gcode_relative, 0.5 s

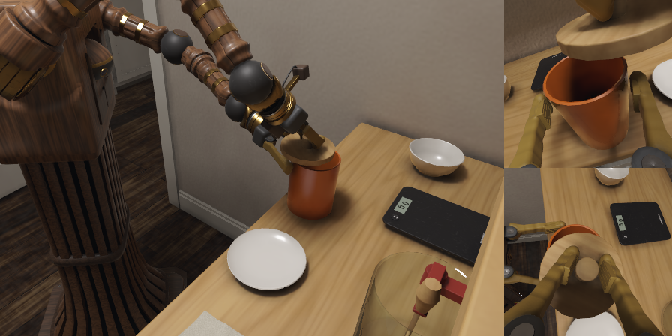R 602 -320 211, 65 28 -71, 39 -92 0, 25. L 609 -267 124, 61 -75 -25, -78 -63 -1, 100. Camera 371 -971 617, 14 80 -58, 99 -15 2

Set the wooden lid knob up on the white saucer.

T1 G91 G1 X-63.0 Y-85.6 Z-32.8 A0.2 B-0.2 C-16.6 S0.0
T2 G91 G1 X-53.0 Y68.0 Z32.0
